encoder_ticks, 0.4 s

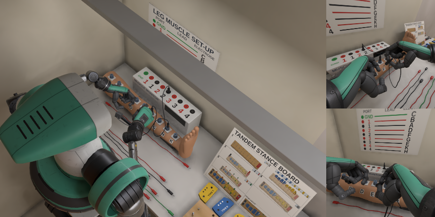R joints 5 6 -50 107 -24 -42 74, 413 149 1011, 31 63 -72, 94 -7 34, 1, tips 18 33 107, 19 54 110, 7 45 63, -10 43 56, -21 42 51. L joints -12 47 0 112 87 -56 -2, 382 203 1005, -17 -61 -77, -94 33 -5, 11, tips 17 -29 107, 18 -66 108, 6 -44 74, -10 -40 66, -22 -39 59. Torso joints 417. Base. Camera -256 -584 2420, 44 38 -81, 71 -70 6
2101,2118,1482,3260,1777,1570,2885,1,18,33,107,19,54,110,7,45,63,-10,43,56,-21,42,51,1915,2586,2052,3323,3037,1415,2020,11,17,-29,107,18,-66,108,6,-44,74,-10,-40,66,-22,-39,59,417,0,0,2048

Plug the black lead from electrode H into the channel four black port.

2307,2129,1457,3207,1888,1296,2914,0,20,55,93,24,32,92,6,44,63,-10,43,57,-22,42,51,1710,2562,2159,3402,2931,1539,1889,12,18,-28,106,17,-66,108,6,-44,73,-10,-40,66,-22,-39,59,418,0,0,2048
